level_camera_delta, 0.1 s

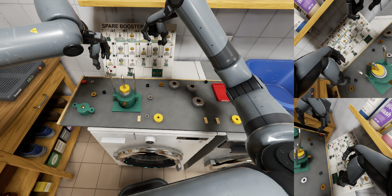R 33 271 515, 0 100 -1, -74 0 67, 20, tips 17 21 108, 26 71 109, 6 44 74, -13 40 66. L -181 302 432, -6 100 0, -19 -1 -98, 52, tips 17 -12 124, 27 -81 125, 6 -81 125, -13 -41 66. Base. Head -12 52. Camera 547, 0 78 62, 100 0 0

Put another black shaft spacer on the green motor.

R501500500500500500499t500500500i500500500m500500500r500500499 L475541512500498498501t500500500i500500500r500500500 B500500500
